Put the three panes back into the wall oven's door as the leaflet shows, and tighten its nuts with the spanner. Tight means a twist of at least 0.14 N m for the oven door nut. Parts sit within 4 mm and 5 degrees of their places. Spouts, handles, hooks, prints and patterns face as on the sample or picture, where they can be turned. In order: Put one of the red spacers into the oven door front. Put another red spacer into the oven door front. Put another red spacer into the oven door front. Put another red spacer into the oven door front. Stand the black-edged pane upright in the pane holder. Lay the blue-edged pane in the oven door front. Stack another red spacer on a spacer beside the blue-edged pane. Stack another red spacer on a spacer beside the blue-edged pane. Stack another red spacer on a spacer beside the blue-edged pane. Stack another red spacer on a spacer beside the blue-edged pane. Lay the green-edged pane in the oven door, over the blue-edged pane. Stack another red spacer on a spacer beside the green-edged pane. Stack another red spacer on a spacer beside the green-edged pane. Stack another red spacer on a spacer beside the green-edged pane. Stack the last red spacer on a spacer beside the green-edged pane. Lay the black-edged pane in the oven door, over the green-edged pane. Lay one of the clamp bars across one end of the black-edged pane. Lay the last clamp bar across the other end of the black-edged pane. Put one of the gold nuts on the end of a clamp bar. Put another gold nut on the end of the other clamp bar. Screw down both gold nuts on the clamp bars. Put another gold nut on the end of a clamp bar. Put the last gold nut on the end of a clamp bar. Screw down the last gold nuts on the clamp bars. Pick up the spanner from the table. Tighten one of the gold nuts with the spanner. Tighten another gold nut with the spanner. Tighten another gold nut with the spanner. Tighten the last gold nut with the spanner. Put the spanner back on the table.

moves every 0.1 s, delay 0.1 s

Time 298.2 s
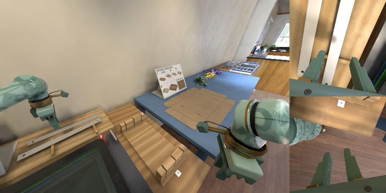C530 R557589287499600501541499591024e626539264 L388594340500600500568500427047e373550270 E500530

L506495508500501500500
L506500507
L504506504
hold
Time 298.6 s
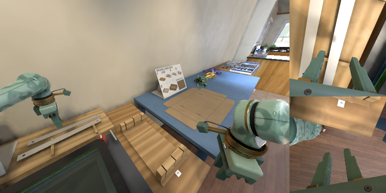C530 R557589287499600501541499591024e626539264 L390593342500600500567500426047e375550273 E500530

L500501500
hold
hold
L500509500
L500518500
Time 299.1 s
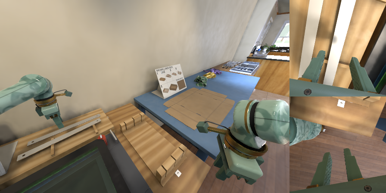C530 R557589287499600501541499591024e626539264 L390595343500600500567500426047e375550273 E500530

L500528499
L500534499
L500531500
L500524500
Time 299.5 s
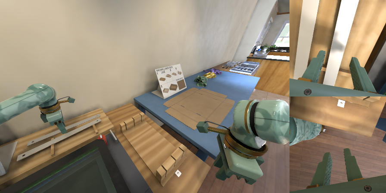C530 R557589287499600501541499591024e626539264 L390606343500600499567500426047e375556273 E500530

L500518499
L500514499
L500508500
hold
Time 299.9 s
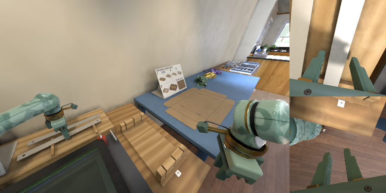C530 R557589287499600501541499591024e626539264 L390615343499600499567500426047e376559272 E500530

hold
L500499499500500500460
L500499499500500500460
L500499499500500500460
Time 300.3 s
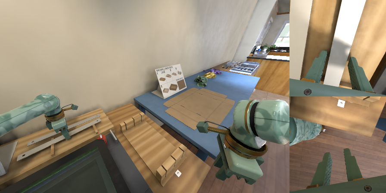C530 R557589287499600501541499591024e626539264 L390616343500600499567500426031e376560272 E500530

hold
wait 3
R496497501500498501540 L500491500
R491494503501495503540 L500482500
R486491505501492505540 L500472500
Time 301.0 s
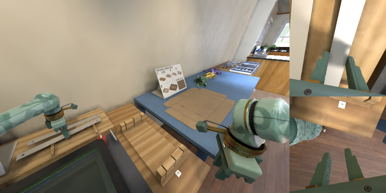C530 R556588288498600501538500592042e626539265 L390614343499600499567500426031e376559272 E500530

R481489507501489506540 L501466498
R477486509502487508534 L506462496500504500500
R475485509502485509500 L513463493500508500500
R474485508501485509500 L522476489500512500500
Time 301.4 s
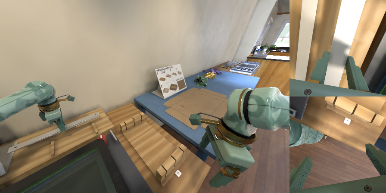C530 R547583292488599502521500598100e623538269 L392599342499600500564500423031e375554272 E500530

R474484508501486509500 L529491485500516499500
R474484508501486509500 L531499483500518499500
R474484507500485509500 L532499483500518500500
R475483507500485509500 L533498483500519500500
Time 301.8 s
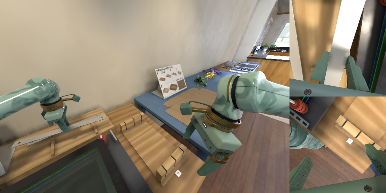C530 R535576295475597499498501600100e618539276 L404595336499600500544500410031e374552271 E500530

R474483506499486509500 L533499482499519499500
R474483505499486509500 L532499482499518499500
R475483504499486509500 L532499483500518500500
R477484503499487508500 L533498483500519500500
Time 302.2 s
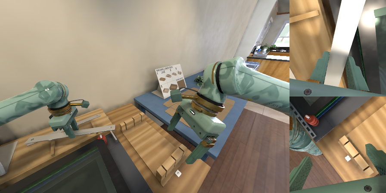C530 R524568298463593490475500597100e611540283 L418595328500600500517500401031e374552272 E500530

R480487503499489507500 L533498483500518500500
R485490502499492505500 L532498482500518499500
R491493501499495503500 L531498483499518499500
R496496500500497502500 L532498483499518500500
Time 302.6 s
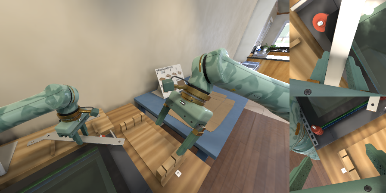C530 R516563300457589482461499592100e604540289 L432595321500600500488500401031e377553275 E500530

R499499499 L532498483500518500500
L532498483500518500500
L531498483500518500500
L531498483500518499500
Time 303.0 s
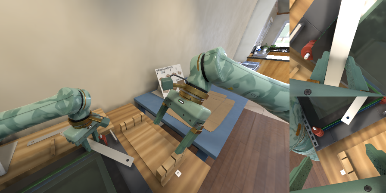C530 R515563300457588482459499591100e603541289 L447595314499600500460500408031e383554282 E500530

L531498483500518499500
L531498483500518500500
L531498483500517500500
L529499484500516500500e523506516
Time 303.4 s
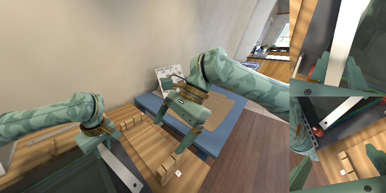C530 R515563300457588482459499591100e603541289 L461595306499600500436500423031e391554289 E500530

L525501486500514500500e522508513
L517506491500510500500e515509508
L509510495500505499500e506510502
L503507497
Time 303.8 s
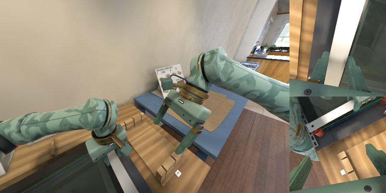C530 R515563300457588482459499591100e603541289 L470597301499600500423500436031e400557294 E500530

hold
hold
hold
hold
L499504499
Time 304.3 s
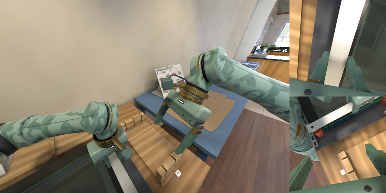C530 R515563300457588482459499591100e603541289 L471598301500600500423500436031e400559294 E500530

L499508498500501500500
L499505498
hold
hold
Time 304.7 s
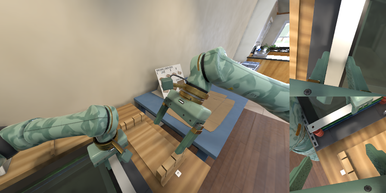C530 R515563300457588482459499591100e603541289 L470601300500600500422500437031e400561293 E500530

L501501499500499501500
L501505499
L500506500
L500506500501500500500
L500507499
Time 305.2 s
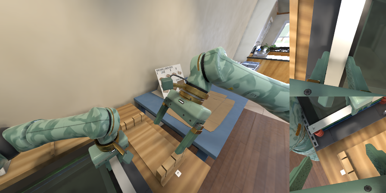C530 R515563300457588482459499591100e603541289 L470603300499600500423499437031e400563293 E500530

L500507499
hold
L500500499
hold
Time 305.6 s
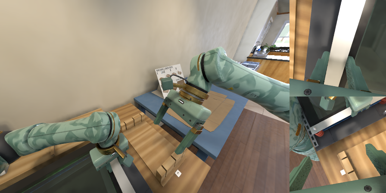C530 R515563300457588482459499591100e603541289 L470606301499600501423500437031e400565293 E500530

hold
L500500499500500500516
hold
hold
hold
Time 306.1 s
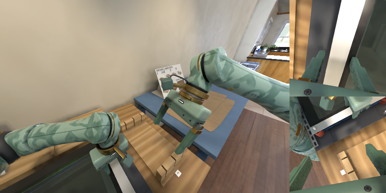C530 R515563300457588482459499591100e603541289 L470607300499600501423500437047e400565293 E500530

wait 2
L500492500
L499483500
L495480503500497500500
L488481508500493500500
